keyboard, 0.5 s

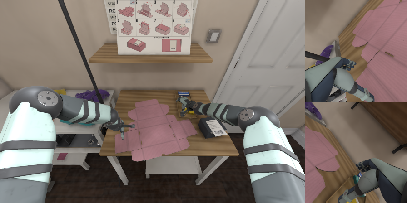R 192 578 587, -14 92 36, -26 -38 89, 81, tips 13 -10 103, 18 89 104, 3 90 105, -11 90 102. L -186 618 406, 3 99 -14, 24 -14 -96, 81, tips 13 10 103, 18 -89 104, 3 -90 105, -11 -90 102. Base. Head 0 42. Camera 1455, 0 67 74, 100 0 0

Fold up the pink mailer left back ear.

R> a17 f24 w1 i4 q4
